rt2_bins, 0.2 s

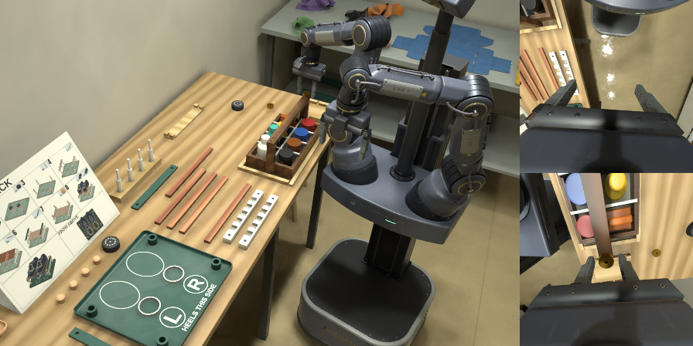R -57 -432 163, -1 0 -100, 12 -99 0, 44. L 370 -72 321, 0 0 -100, 0 100 0, 110. Base. Camera 1483 401 1175, -65 -43 -63, -58 81 5

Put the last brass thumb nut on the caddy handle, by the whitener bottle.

0 127 126 138 128 128 130 152 128 128 128 128 128 128 0 128 128 128
